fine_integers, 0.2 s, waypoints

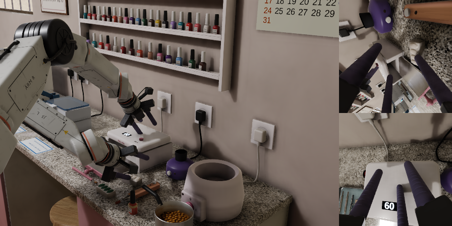R 897 -229 923, 62 -14 -78, 19 -93 31, 60. L 688 -271 871, 83 -17 -53, -52 11 -85, 88. Camera -312 -738 1410, 90 31 -32, 33 -95 1
89653,-22943,92308,27201,4120,9100,5986,68823,-27128,87144,-14529,18004,-9931,8775

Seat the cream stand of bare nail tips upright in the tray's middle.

89565,-22980,90275,27341,4195,8909,6021,69085,-27190,86880,-14535,18026,-9911,8718
